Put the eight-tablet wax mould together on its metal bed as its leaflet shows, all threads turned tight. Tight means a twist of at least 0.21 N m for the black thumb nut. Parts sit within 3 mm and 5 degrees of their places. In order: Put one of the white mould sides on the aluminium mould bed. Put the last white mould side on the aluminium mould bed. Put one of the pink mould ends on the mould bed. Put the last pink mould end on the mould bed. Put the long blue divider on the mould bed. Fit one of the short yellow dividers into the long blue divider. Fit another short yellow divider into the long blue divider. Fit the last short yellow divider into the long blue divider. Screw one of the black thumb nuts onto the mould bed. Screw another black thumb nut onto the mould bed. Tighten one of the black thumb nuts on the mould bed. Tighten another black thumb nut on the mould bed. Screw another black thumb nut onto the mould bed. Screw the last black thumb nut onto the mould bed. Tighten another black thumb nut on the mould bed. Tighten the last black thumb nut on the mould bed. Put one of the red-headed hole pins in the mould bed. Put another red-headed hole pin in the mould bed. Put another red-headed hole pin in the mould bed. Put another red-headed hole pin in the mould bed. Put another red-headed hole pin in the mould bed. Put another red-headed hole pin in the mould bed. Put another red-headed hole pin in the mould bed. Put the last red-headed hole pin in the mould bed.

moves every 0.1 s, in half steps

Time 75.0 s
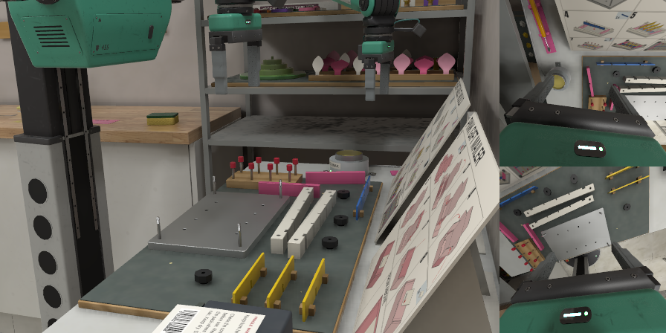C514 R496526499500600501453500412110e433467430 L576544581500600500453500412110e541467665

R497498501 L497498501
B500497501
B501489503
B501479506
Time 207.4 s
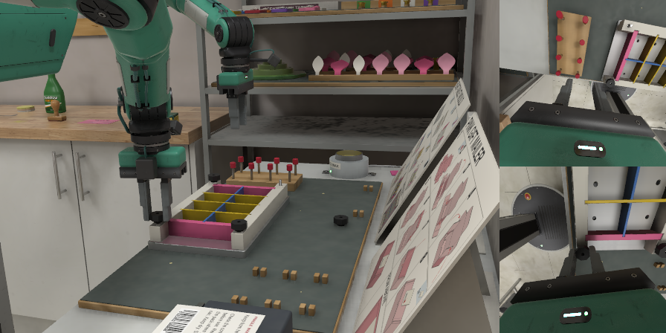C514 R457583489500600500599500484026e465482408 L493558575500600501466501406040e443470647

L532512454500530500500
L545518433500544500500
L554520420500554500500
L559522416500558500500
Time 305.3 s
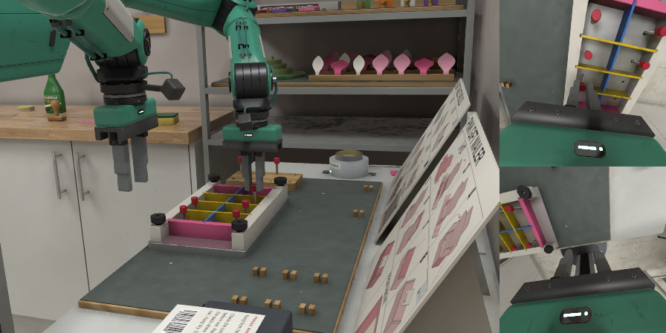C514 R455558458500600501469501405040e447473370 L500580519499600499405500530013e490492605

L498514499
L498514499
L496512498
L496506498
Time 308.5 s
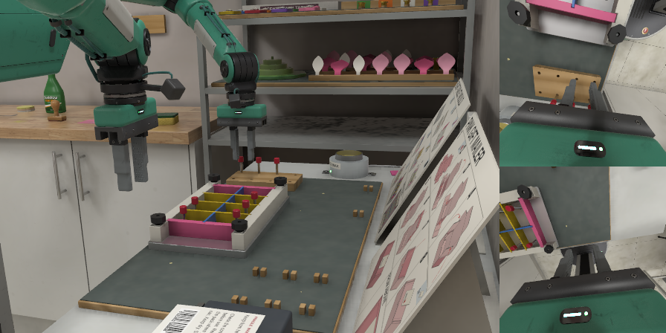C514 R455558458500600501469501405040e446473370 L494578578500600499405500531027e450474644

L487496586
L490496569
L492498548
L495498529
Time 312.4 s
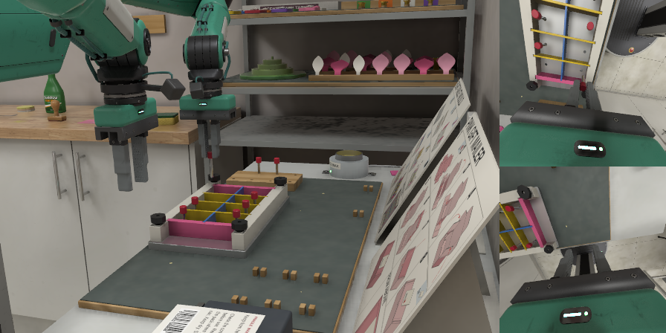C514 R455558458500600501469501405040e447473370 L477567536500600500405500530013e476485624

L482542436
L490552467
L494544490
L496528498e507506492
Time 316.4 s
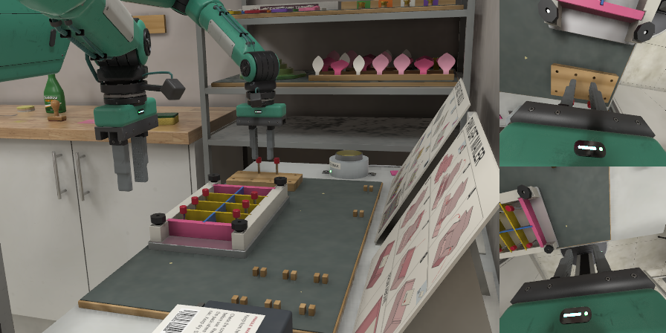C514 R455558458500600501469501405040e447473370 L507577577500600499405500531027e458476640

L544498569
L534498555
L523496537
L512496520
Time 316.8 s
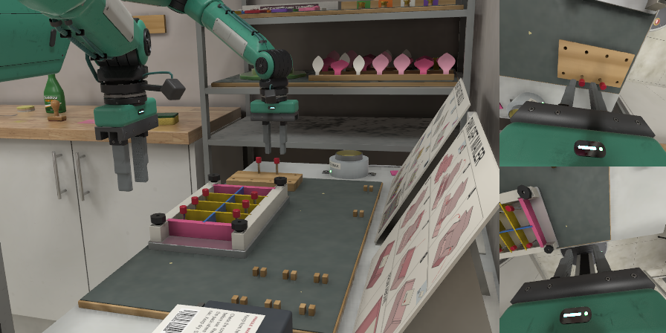C514 R455558458500600501469501405040e446473370 L514577588500600499405500531027e455475641

L504498509
hold
hold
hold
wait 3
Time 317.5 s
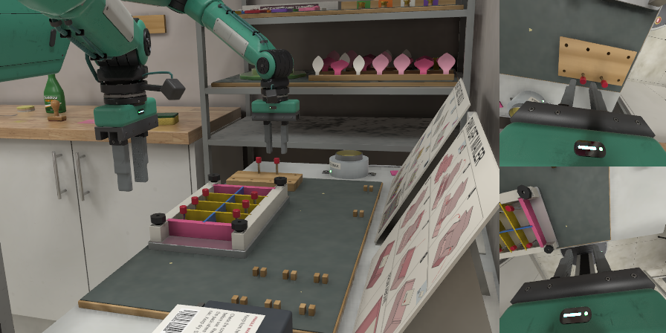C514 R455558458500600501469501405040e446473370 L515578588500600500405500531027e455475642

L496512498
L496526498
L496526498
L496520498
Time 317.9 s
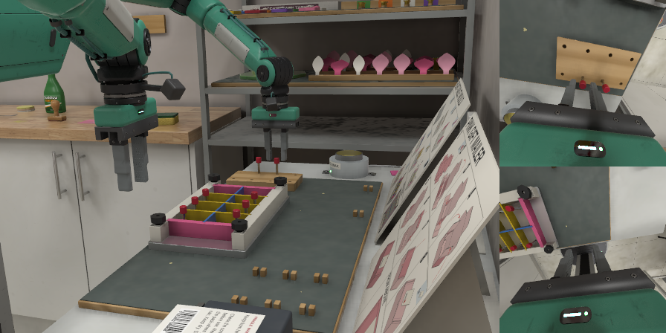C514 R455558458500600501469501405040e446473370 L515583588500600500405500531027e456476641

L498510499
L498502499
hold
L496496498501500498483
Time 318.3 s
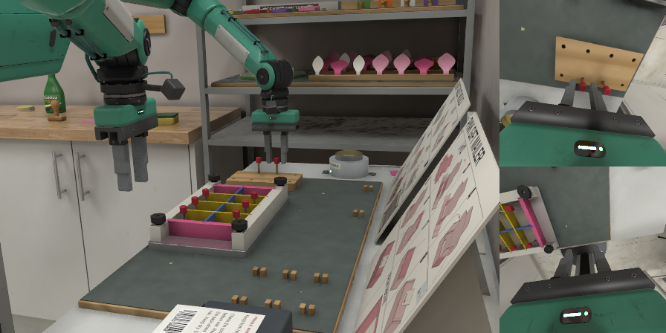C514 R455558458500600501469501405040e446473370 L515584588500600500405500531025e457477640

L498496499
hold
hold
L498496499
L496486498
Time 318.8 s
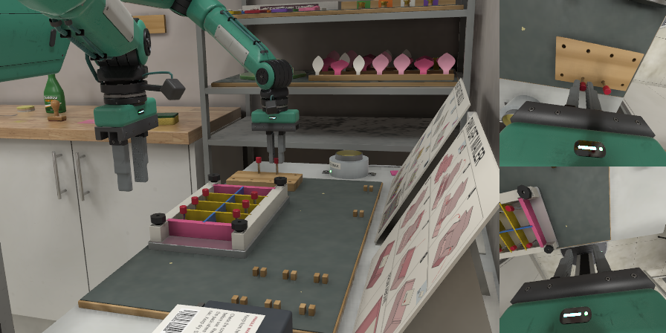C514 R455558458500600501469501405040e446473370 L515584588500600500405500531013e457477640

L496470498
L497444496
L495426488
L491430459
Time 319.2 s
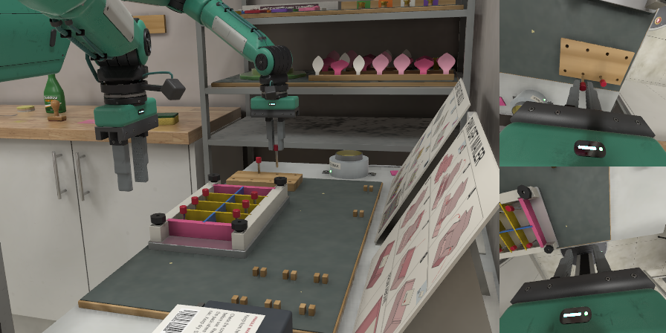C514 R455558458500600501469501405040e446473370 L514573587501600500405501531013e453474642

L484448428
L482470406e545502476
L480490398
L480498394
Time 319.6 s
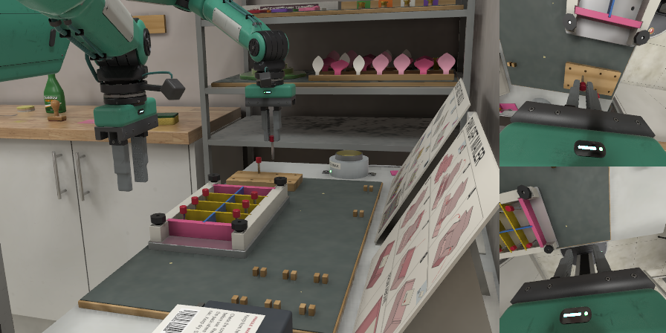C514 R455558458500600501469501405040e446473370 L511566569501600500405501531013e461474638

L479500396499500502500
L477498395
L479500396
L479510400e567520434
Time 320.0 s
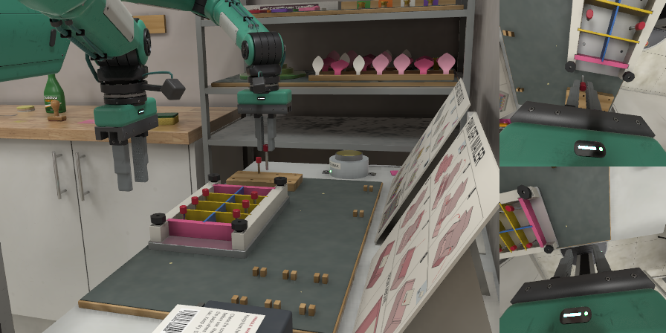C514 R455558458500600501469501405040e447473370 L507566546500600500405500531013e475480627

L481524410e561524433
L488542439
L493554471
L496544491
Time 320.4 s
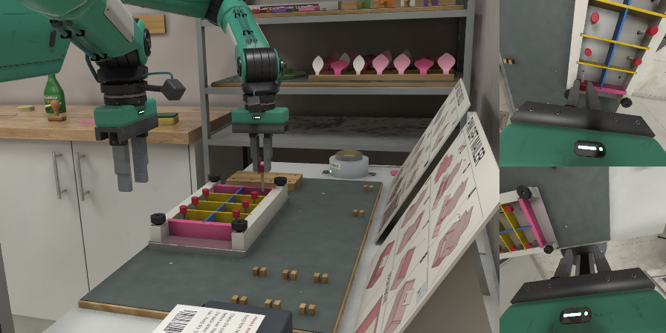C514 R455558458500600501469501405040e447473370 L505575532500600500405500530013e484486616

L496526498
L498510499
hold
hold
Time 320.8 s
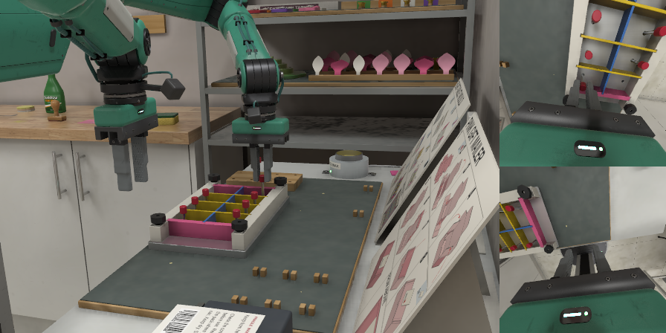C514 R455558458500600501469501405040e447473370 L505579532500600500405500531013e484487615

hold
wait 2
L497504501
L497512501502500501500
L496514498
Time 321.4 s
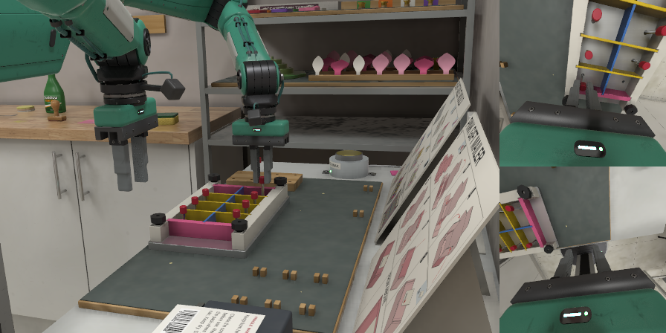C514 R455558458500600501469501405040e447473370 L505581532500600500405500531013e484488615

L496512498
L498512499
L498512499
L498508499
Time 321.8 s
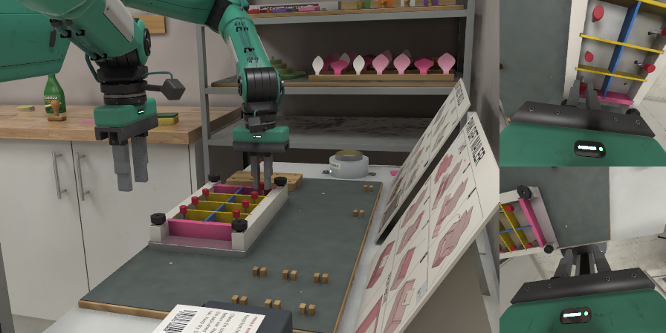C514 R455558458500600501469501405040e447473370 L505584532499600501405499531013e485490614

hold
L498498499
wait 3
L498496499500500500517
hold
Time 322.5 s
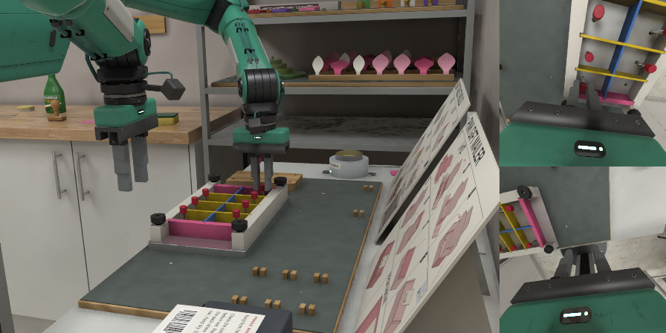C514 R455558458500600501469501405040e447473370 L505584532499600500405499531025e485490614

hold
hold
hold
L498488499
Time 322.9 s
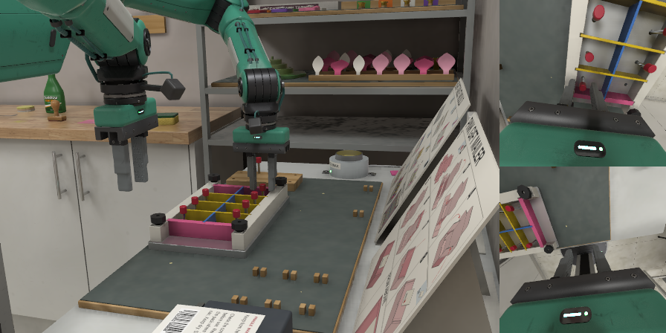C514 R455558458500600501469501405040e447473370 L505584532499600500405499531030e485490614

L497478505
L496472528
L496470554
L494480579
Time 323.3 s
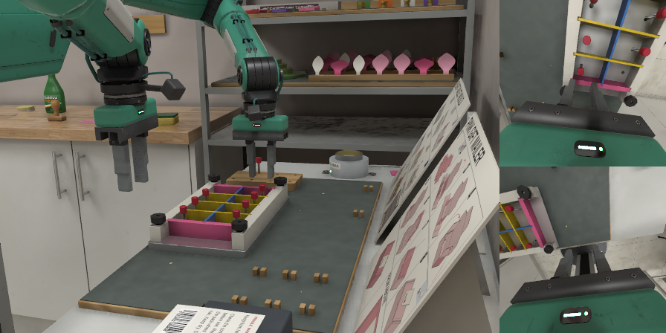C514 R455558458500600501469501405040e447473370 L505578540499600500405499531030e481486620

L494492595500500500497e447468560
L496498600
L497498598
L496498600501500498500
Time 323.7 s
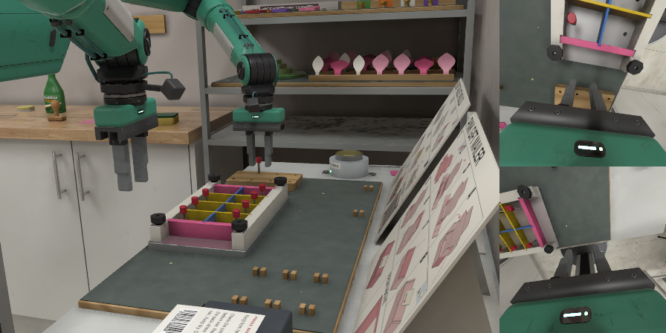C514 R455558458500600501469501405040e447473370 L504578562499600500405499531027e467480633

L496496600
L495496597
L495498593
L496498580
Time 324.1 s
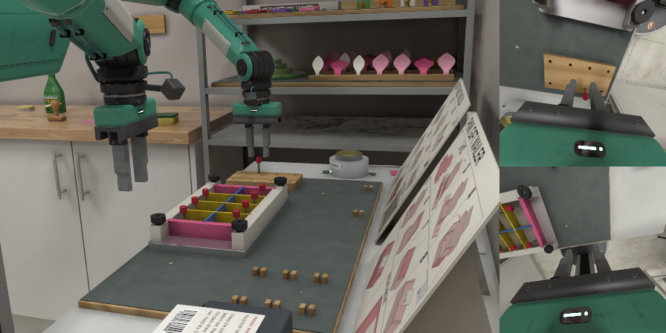C514 R454558458500600501469501405040e446473370 L503578584500600500405500531027e453474643

L498496563
L498496542
L497498526
L497498510
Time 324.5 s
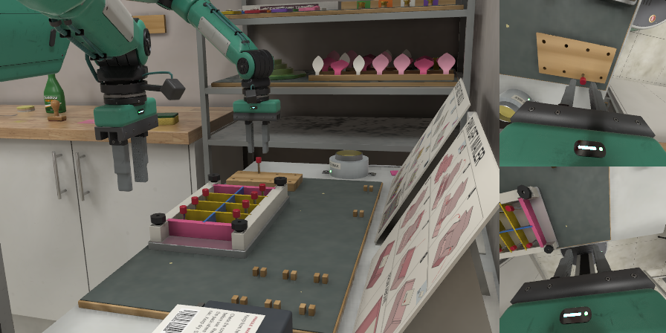C514 R455558458500600501469501405040e446473370 L503578592500600500405500531027e447472646

hold
hold
hold
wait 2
L498512499
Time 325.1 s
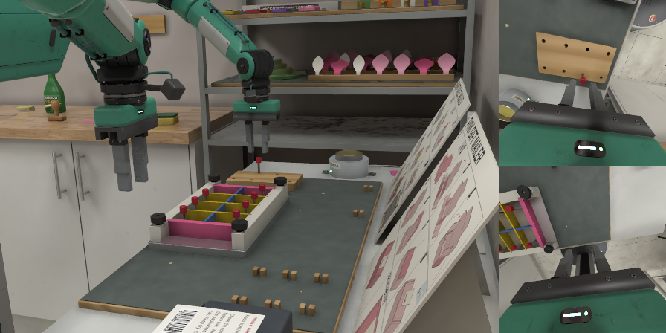C514 R455558458500600501469501405040e446473370 L503578592500600500405500531027e446472646

L498526499
L498528499498500499500
L497522501
L496510500
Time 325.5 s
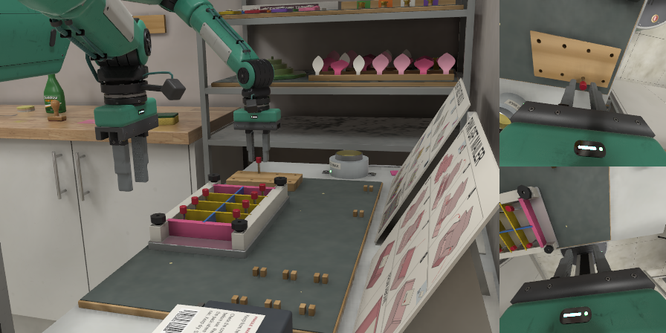C514 R455558458500600501469501405040e446473370 L503584592500600499405500531027e449474645

hold
L496498498
L498498499500500500483
hold
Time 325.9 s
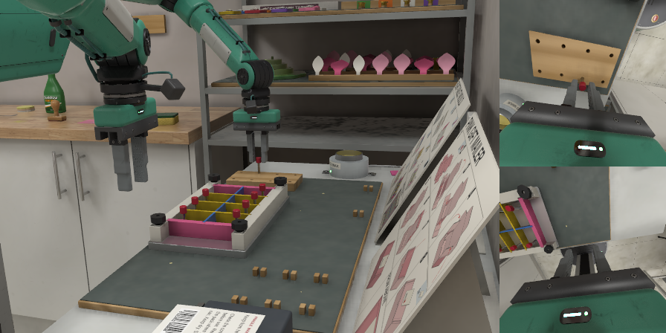C514 R455558458500600501469501405040e446473370 L503584592500600499405500531013e449474645

hold
hold
L496496498
L496486498
L498470499
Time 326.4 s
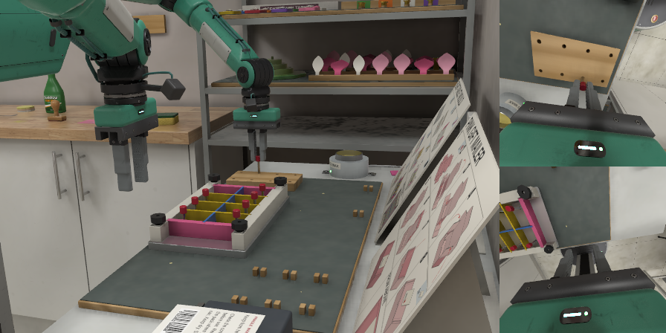C514 R455558458500600501469501405040e446473370 L503582592500600499405500531013e448473645

L497444496
L492426489
L479430464
L467446435
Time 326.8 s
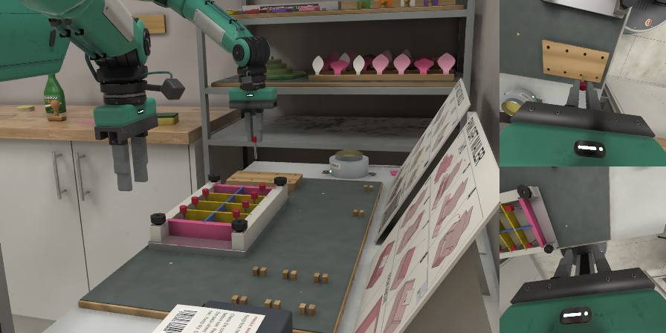C514 R454558458500600501469501405040e446473370 L500568587500600499405501530013e443470647

L458472414
L456490405
L453498402e557518474
L452500404
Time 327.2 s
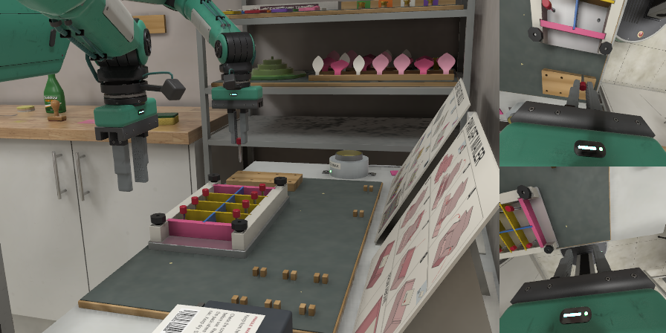C514 R455558458500600501469501405040e446473370 L491566566500600500405500531013e451473643

L454498405
L451500405
L455510407
L459526416
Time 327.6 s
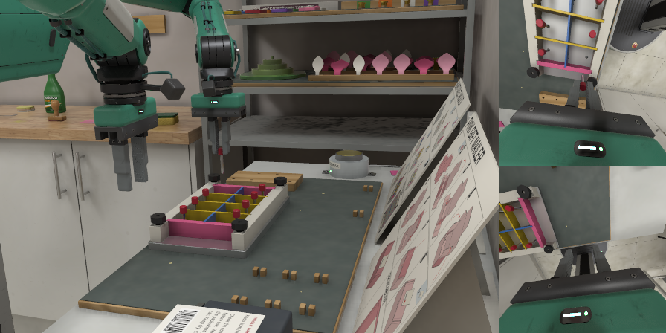C514 R455558458500600501469501405040e447473370 L482568546500600500405500531013e466480634

L471544444e555536448
L486552472
L494542490
L495526497
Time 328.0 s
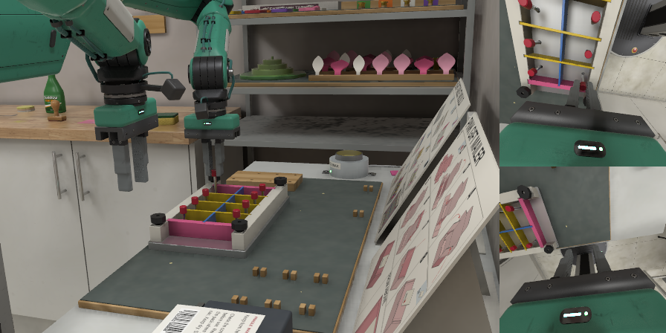C514 R455558458500600501469501405040e447473370 L479578540500600500405500531013e474486626

L497512501
hold
hold
hold
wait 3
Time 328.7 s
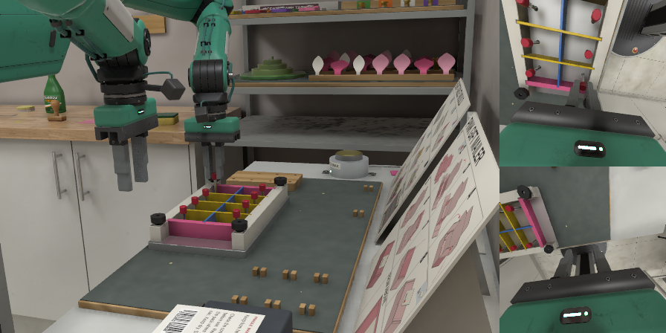C514 R455558458500600501469501405040e447473370 L479579540500600500405500531013e474487626

L498504499
L498510499501500503500
L498514499
L498514499
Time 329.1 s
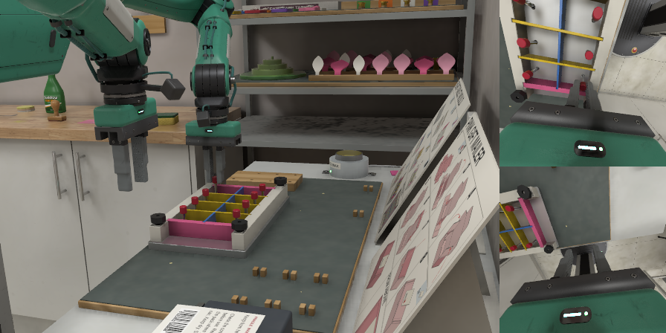C514 R455558458500600501469501405040e447473370 L479582540499600500405499531013e475488625

L496514500
L496512500
L498506499
hold
